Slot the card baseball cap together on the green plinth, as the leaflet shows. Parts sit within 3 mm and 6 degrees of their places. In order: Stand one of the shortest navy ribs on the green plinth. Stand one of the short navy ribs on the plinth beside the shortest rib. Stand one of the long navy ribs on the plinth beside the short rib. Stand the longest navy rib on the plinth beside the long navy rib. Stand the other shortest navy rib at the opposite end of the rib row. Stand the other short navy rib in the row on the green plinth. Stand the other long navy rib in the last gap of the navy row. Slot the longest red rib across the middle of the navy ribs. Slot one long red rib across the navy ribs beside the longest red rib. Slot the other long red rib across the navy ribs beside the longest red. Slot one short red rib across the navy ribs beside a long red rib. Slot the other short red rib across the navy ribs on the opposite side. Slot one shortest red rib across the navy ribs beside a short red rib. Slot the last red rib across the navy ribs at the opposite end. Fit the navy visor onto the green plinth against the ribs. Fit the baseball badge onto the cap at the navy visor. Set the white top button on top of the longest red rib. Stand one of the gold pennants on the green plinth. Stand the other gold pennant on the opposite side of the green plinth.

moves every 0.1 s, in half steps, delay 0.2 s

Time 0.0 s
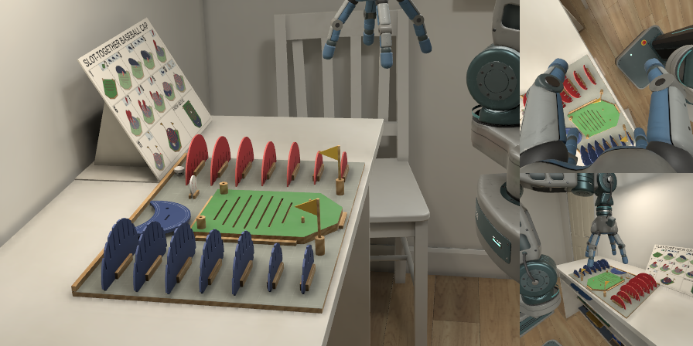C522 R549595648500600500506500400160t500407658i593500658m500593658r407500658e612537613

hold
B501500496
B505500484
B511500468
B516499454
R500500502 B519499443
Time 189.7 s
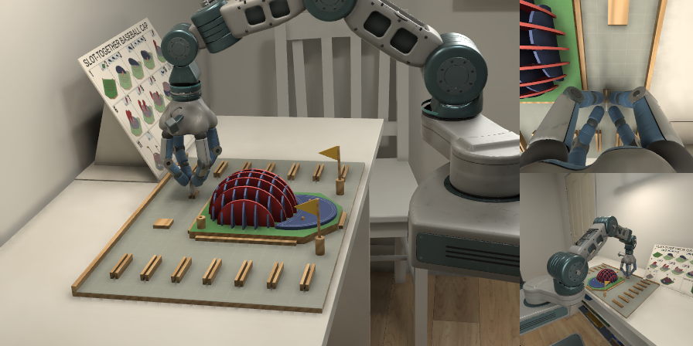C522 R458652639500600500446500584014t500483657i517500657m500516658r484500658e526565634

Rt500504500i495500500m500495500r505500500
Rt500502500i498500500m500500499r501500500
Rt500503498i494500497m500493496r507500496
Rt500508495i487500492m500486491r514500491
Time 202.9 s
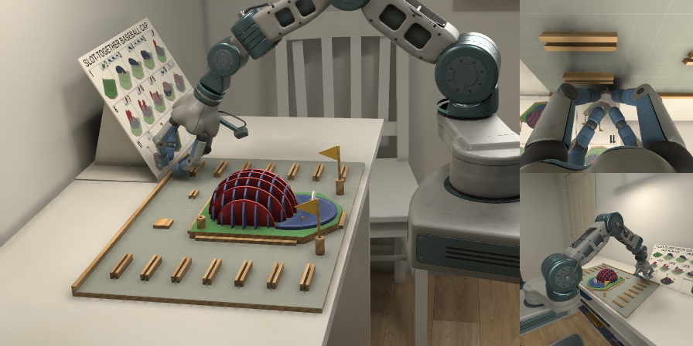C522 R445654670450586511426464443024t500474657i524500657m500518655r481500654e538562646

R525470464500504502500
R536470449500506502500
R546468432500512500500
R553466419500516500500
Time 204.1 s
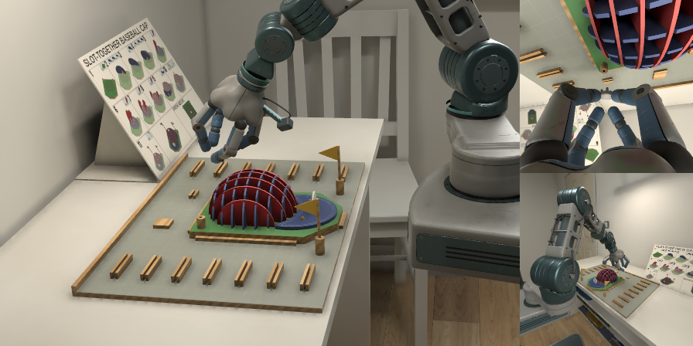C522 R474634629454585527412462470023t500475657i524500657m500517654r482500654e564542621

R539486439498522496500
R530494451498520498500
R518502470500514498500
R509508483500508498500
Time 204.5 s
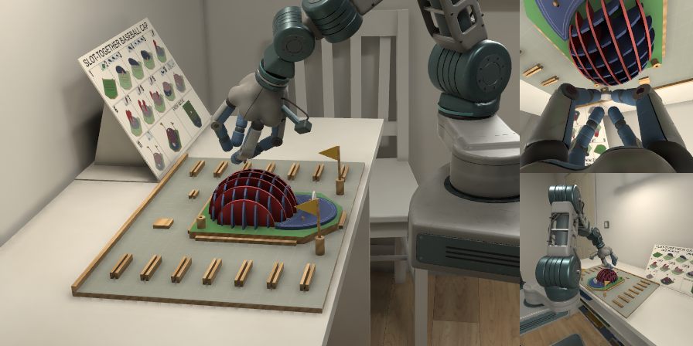C522 R483631615460585533408463486023t500475657i524500657m500517654r482500654e565541615

R503508494500504498500
hold
hold
hold
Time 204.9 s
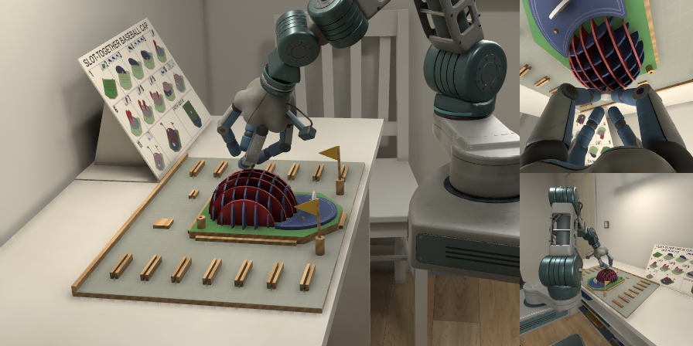C522 R485632612463586536407463492023t500475657i524500657m500517654r482500654e564542614

hold
Ri493499497
Ri493499497
Ri493499497
Rt500504499i494499498
Ri494499498
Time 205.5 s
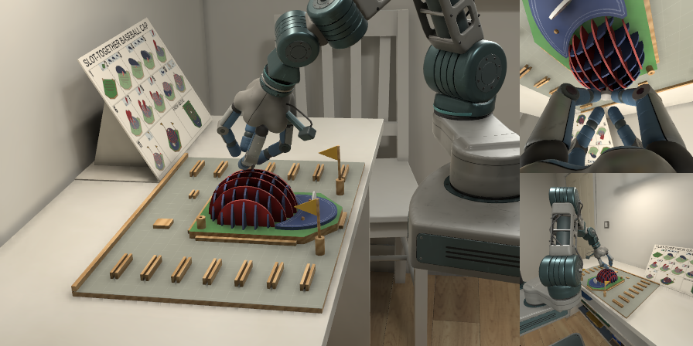C522 R485632612463586536407464492023t500475657i524500657m500517654r482500654e564542614

Ri494499498
R500502498i493499497
R500504498500500498500i493499497
R500506498500500496500i493499497
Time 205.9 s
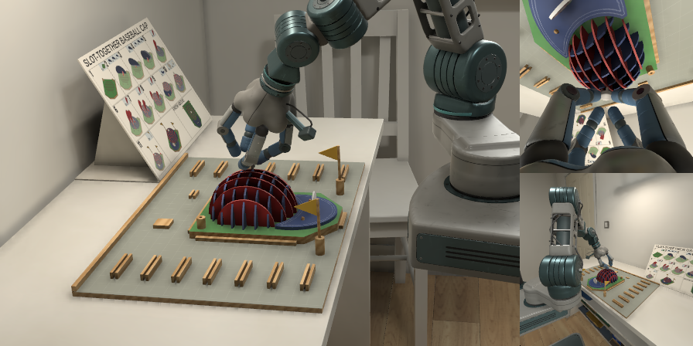C522 R485632612463586536407464492023t500475657i524500657m500517654r482500654e564542614

R500506498i494498497
R500506500500500498500i494498497
R500508502i494498497
R498508502i494498498
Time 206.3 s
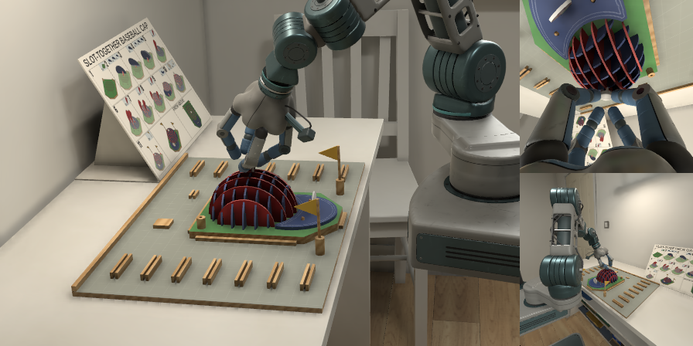C522 R485633612465587535407465492023t500475657i524500657m500517654r482500654e563542613

R498508502i494498498
Ri494498498
Ri494498498
Ri494498498
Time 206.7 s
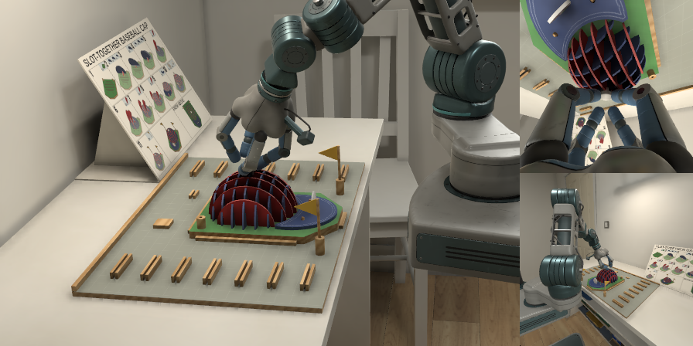C522 R485635612465587535406466492023t500475657i524500657m500517654r482500654e562543613

Ri493498498
Ri493498497
Ri494498497
Ri494498497
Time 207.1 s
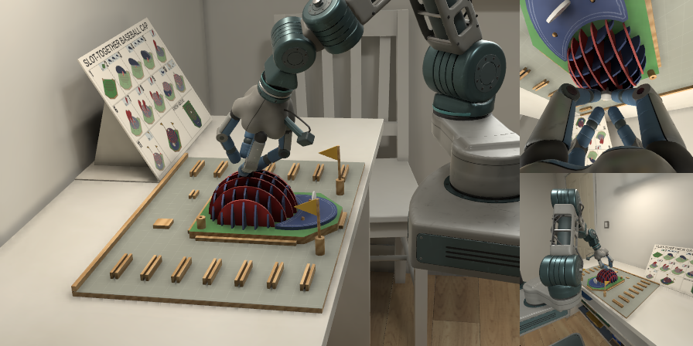C522 R485635612465587535406466492023t500475657i524500657m500517654r482500654e562543613

Ri494498498
Ri494498498
Rt500502499i497499499
Rt500501500i499500500
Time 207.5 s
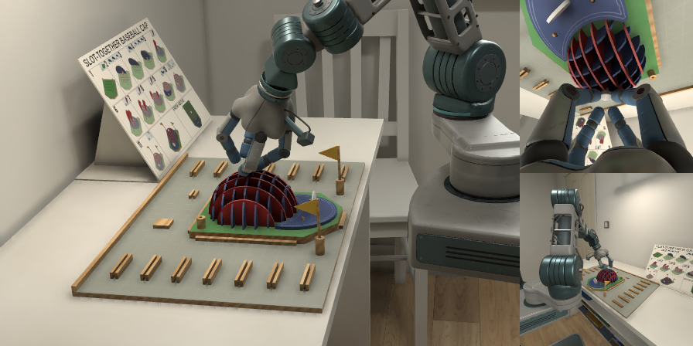C522 R485635612465587535406466492023t500475657i524500657m500517654r482500654e562543613

Rt500498500i502500500m500502500r498500500
Rt500496500i504500499m500504500r496500500
Rm500505500r495500500
hold
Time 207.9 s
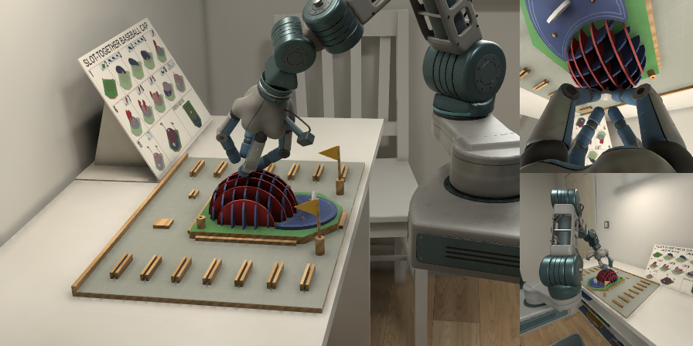C522 R485635612465587535406466492025t500473657i526500657m500518654r481500654e562543613

Ri501500500m500506501r495500501
Rt500499500i501500501m500507502r494500502
Ri502500501m500507502r494500502
Rm500505502r495500502
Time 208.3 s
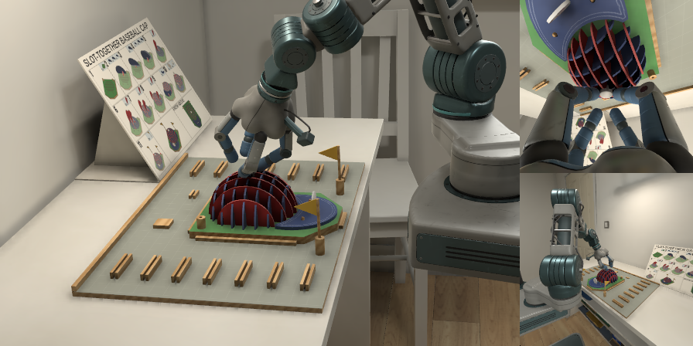C522 R485635612465587535406466492034t500471657i529500656m500524655r476500655e562543613

hold
hold
Ri502500501
hold
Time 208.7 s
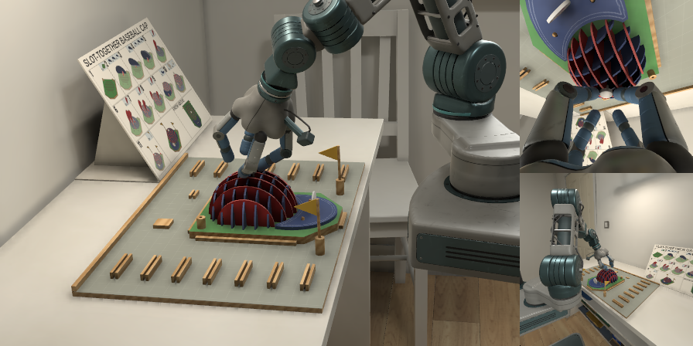C522 R485635612465587535406466492040t500470657i529500657m500529657r471500657e562543613

hold
R500498500i502500501
R500494500
R500488500
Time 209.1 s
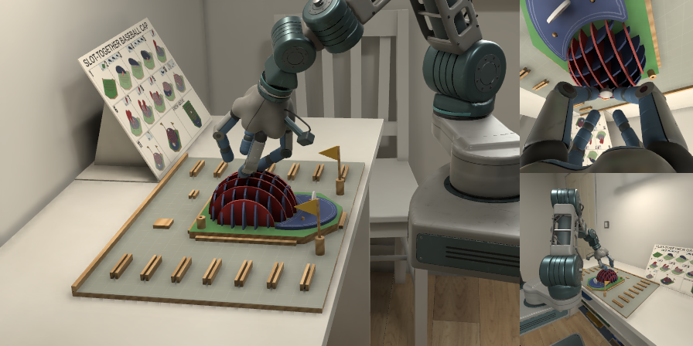C522 R485635612465587535406466492040t500470657i529500657m500529657r470500657e562543613

R500486500
R500486500i500500499m500501500
R500486500500498500500t500505500i494500499m500495500r505500500
R508486505498492496500t500510500i490500499m500490500r510500500
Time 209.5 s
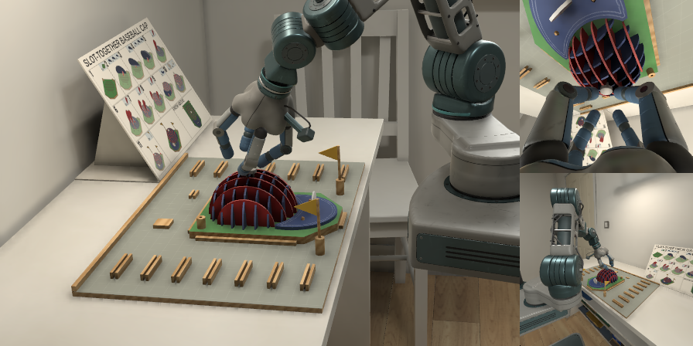C522 R485632612465587535406466491040t500470657i531500658m500529657r470500657e563542614

R521486512493484491500t500501499i496500499m500497499r502500499
R540488523489476485500t500504498i492500497m500493497r507500497
R559494531486472481500t500504501i496500501m500497501r504500501
R578500542486472479500t500502501i498500501m500498501r502500501
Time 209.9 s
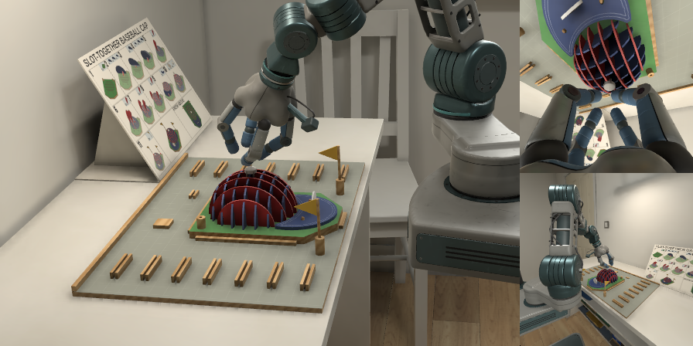C522 R488629613466589530406470484029t500475657i524500657m500524657r476500657e570539619

R588502547486472477500t500502501i499500502m500499502r501500502
R593504550486472475500t500502499i497500499m500497499r503500499
R592506548486472475500t500505498i493500497m500493497r507500497
R586508545486474473500t500501499i498500499m500498499r502500499
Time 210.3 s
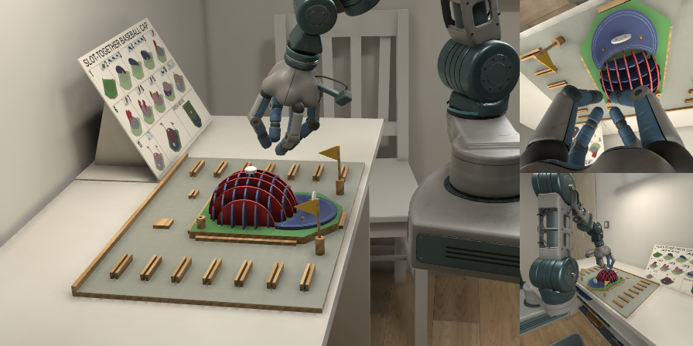C522 R505629622476596514407482467023t500479657i521500657m500521657r479500657e586536627

R576508540488476473500t500503499i495500498m500495498r505500498
R561508533492480477500
R548508526494484480500
R529510516497490488500t500497502i505500503m500505503r495500503
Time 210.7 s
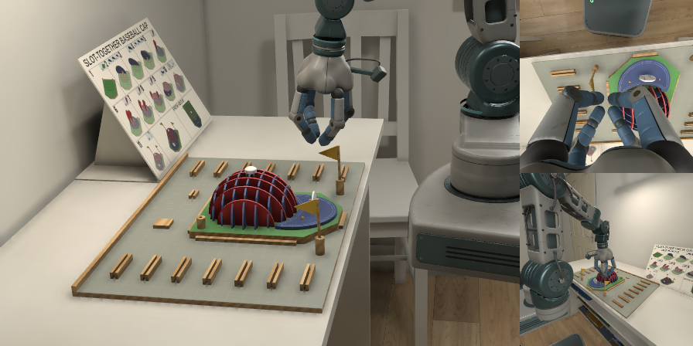C522 R523631631493600502413495451014t500482656i516500655m500516655r484500655e594536629

R513512507i506500503m500506503r494500503
R504508504500500498500
R500504502
hold
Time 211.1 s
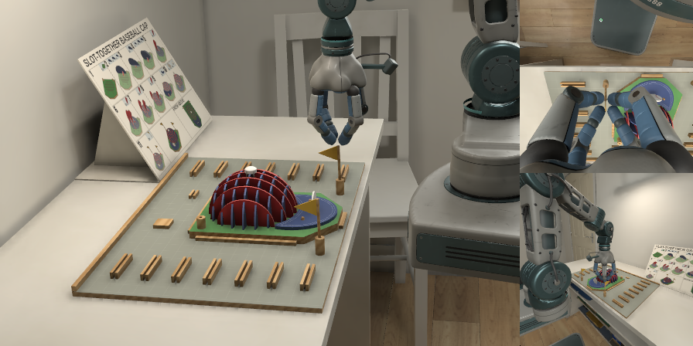C522 R529633634500600500416500445019t500480657i519500657m500518657r482500657e594536629

hold
R500506500
R500512500
R500516500
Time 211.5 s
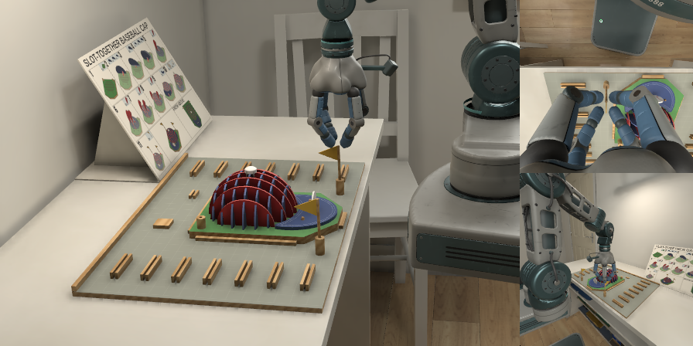C522 R529634634500600500416500445021t500480658i520500657m500520657r480500657e593536630

R502516500
R502516500
R500516500
R500516500
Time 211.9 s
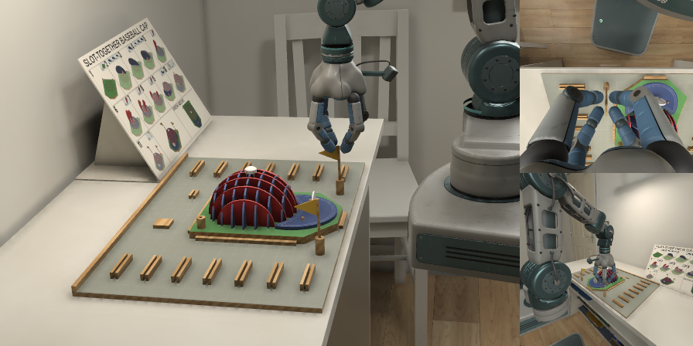C522 R529637634500600500416500445021t500480658i520500657m500520658r480500657e592536630

R500514500
R502510500
hold
hold
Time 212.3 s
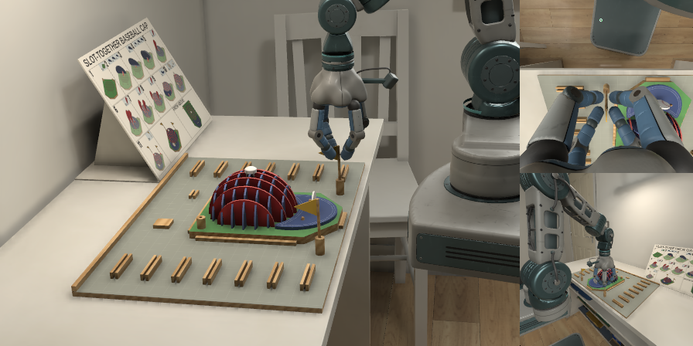C522 R529640634500600500416500445021t500480658i520500657m500520658r480500657e590537630

Rt500505500i495500500m500495500r505500500
hold
Rt500505500i495500500m500495500r505500500
Rt500505500i495500500m500495500r505500500
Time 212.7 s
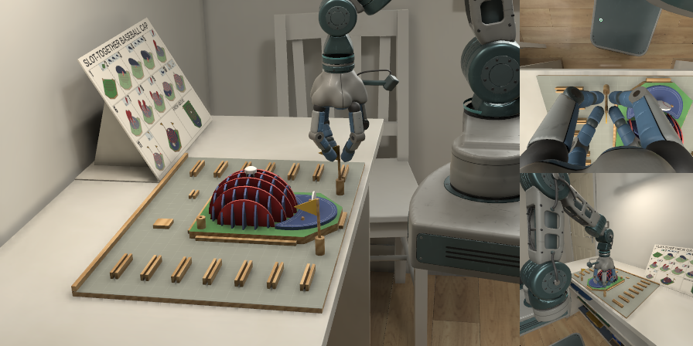C522 R529641634500600500416500445014t500483658i517500658m500517658r483500658e590537630

Rt500505500i495500500m500495500r505500500
Rt500506500i495500500m500495500r505500500
Rt500506500i494500500m500500499r500500499
Rt500506499i494500499m500500499r500500499
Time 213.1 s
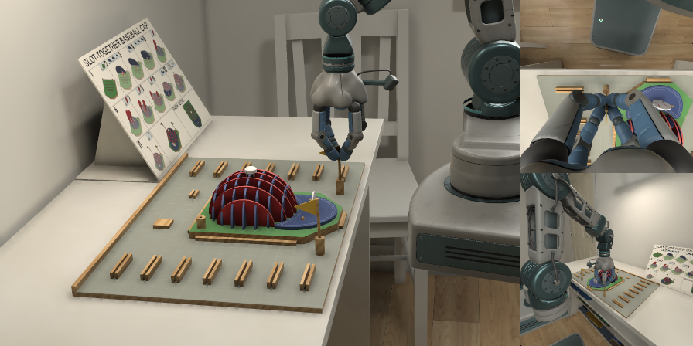C522 R529641634500600500416500446005t500488658i512500658m500513658r487500658e590537630

Rt500504497i495500497m500494497r506500497
Rt500506495i491500494m500489495r511500495
Rt500507495i489500493m500486494r514500494
Rt500505497i493500496m500489495r510500495
